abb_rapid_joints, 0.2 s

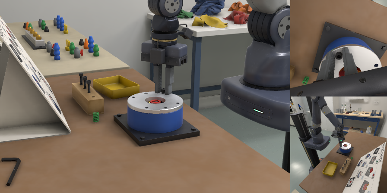R joints 6 26 110 0 43 145, 402 -34 947, 0 0 -100, -49 87 0, 19. Torso joints 538. Base. Camera 1043 947 1329, -48 -81 -33, -86 51 0
MoveAbsJ [5.9,25.8,110.5,0.3,43.5,144.8], vmax, fine, tool0;
g_MoveTo 18.6;
Set_torso [538.1];
Set_base [0.0,0.0,0.0];

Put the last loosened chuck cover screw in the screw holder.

MoveAbsJ [5.8,25.9,110.4,0.2,43.4,165.8], vmax, fine, tool0;
g_MoveTo 0.0;
Set_base [0.0,-0.1,0.0];
